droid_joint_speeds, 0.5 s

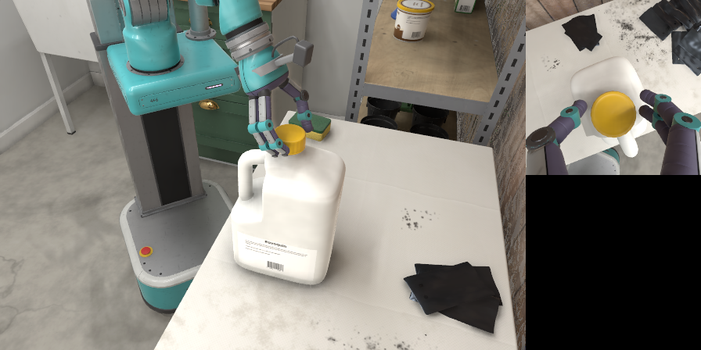R joints -1 47 51 -1 63 41, 671 62 269, 48 23 -85, 45 -89 0, 56, tips 0 -36 122, 10 35 123, -10 35 123. Torso joints 575. Camera 1078 -180 606, -68 33 -66, 43 90 0

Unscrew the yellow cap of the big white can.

[-0.21, -0.31, 0.69, -0.55, -0.85, 1.69, 0.46, 0.000, 0.000, 0.000, 0.000, 0.000, 0.000, 0.000, 0.000, 0.000, 0.000]
